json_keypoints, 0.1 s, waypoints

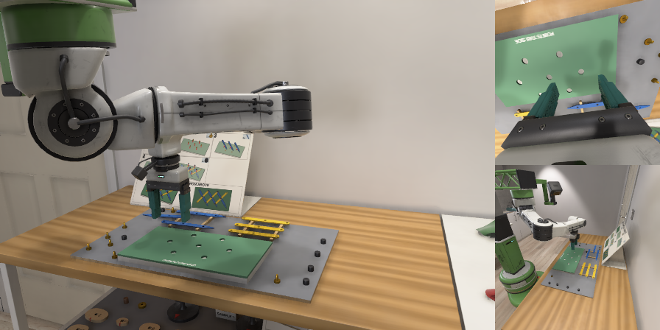R 665 107 100, 0 0 -100, -8 100 0, 76. Base. Camera -76 -484 461, 87 43 -25, 44 -90 -4
{"arm": {"points": [664.6, 106.6, 220.3, 668.5, 59.1, 100.3, 660.9, 154.3, 100.3]}, "base": [0.0, 0.0, 0.000]}

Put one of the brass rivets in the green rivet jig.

{"arm": {"points": [653.2, 230.6, 206.0, 655.0, 211.1, 86.0, 652.0, 250.6, 86.1]}, "base": [-0.4, 0.4, 0.000]}
